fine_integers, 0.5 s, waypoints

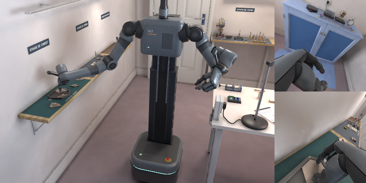R 257 -726 32, 9 -19 -98, -96 -27 -3, 14, tips 16 26 124, 25 68 125, 6 45 63, -14 43 57. L 517 284 306, 3 -82 -57, -90 -27 34, 8, tips 16 -29 123, 25 -63 125, 6 -44 75, -13 -40 67. Base. Camera 1762 295 887, -86 -24 -46, -27 96 1
25670,-72582,3195,24084,-18347,2837,1374,1553,2617,12440,2540,6790,12528,560,4493,6300,-1353,4268,5682,51698,28440,30629,19229,-11888,6608,820,1633,-2902,12337,2500,-6347,12467,560,-4397,7479,-1308,-3999,6655,0,0,0

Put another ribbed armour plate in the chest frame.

25632,-72593,5849,24086,-18346,2835,1904,1623,2159,12426,2531,7089,12523,560,4387,7338,-1330,4061,6572,51682,28442,30640,19229,-11890,6611,817,1647,-2961,12339,2490,-6343,12468,560,-4399,7490,-1315,-3998,6666,-13,0,1
